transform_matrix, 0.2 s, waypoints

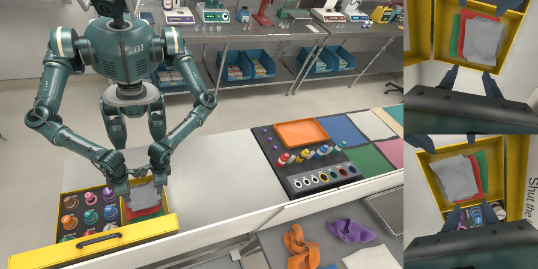R 576 -59 153, 11 7 -99, 99 6 12, 48. L 563 62 150, 9 -7 -99, -100 -3 -9, 56. Base. Camera 944 36 961, -58 26 -77, 27 96 13
right matrix: -0.066 0.992 0.111 0.576 0.996 0.058 0.070 -0.059 0.063 0.115 -0.991 0.153; gripper: 0.048
left matrix: 0.022 -0.995 0.095 0.563 -0.997 -0.029 -0.072 0.062 0.075 -0.093 -0.993 0.150; gripper: 0.056
base: 0.000 0.000 0.000

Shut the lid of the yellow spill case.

right matrix: -0.052 0.982 0.181 0.579 0.998 0.045 0.043 -0.068 0.034 0.183 -0.983 0.189; gripper: 0.040
left matrix: -0.004 -0.995 0.096 0.549 -0.997 -0.004 -0.083 0.078 0.082 -0.096 -0.992 0.172
